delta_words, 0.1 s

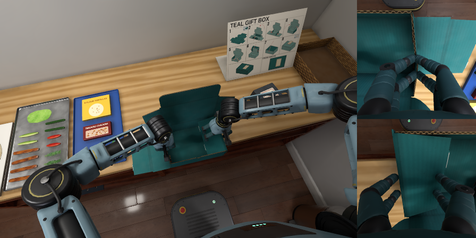R 149 736 266, -7 100 -1, -97 -7 -23, 68, tips 19 -41 131, 19 43 132, -19 42 131, -19 -42 131. L -76 737 215, -1 100 4, -98 0 -22, 0, tips 18 2 131, 19 -8 132, -19 -4 129, -19 5 129. Base. Camera 1681, -2 91 42, 100 2 0

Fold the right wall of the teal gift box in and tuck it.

R right 6 down 28 away 2 tipright 1 close 9t500504500i500496500m500495500r500504500 L left 1 down 9 away 2 tipaway 0t501495498i500510495m500505498r500494498 B500500500
